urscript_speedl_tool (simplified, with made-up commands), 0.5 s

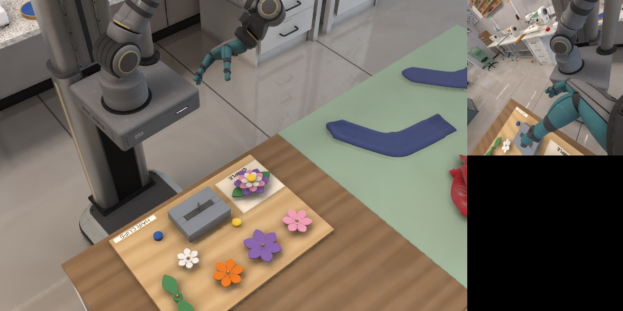R -58 788 966, -30 41 -86, -77 43 47, 81, tips 13 -10 103, 18 89 104, 3 90 105. Base. Camera 1083, -1 74 67, 100 1 0

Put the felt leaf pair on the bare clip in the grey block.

speedl(in_tool([0.002, 0.001, 0.001, 0.00, 0.00, 0.00]), a=5)
rq_move(0)
set_thumb([0.000, 0.000, 0.000])
set_index([0.000, 0.000, 0.000])
set_middle([0.000, 0.000, 0.000])
set_base([0.009, -0.112, -0.112])
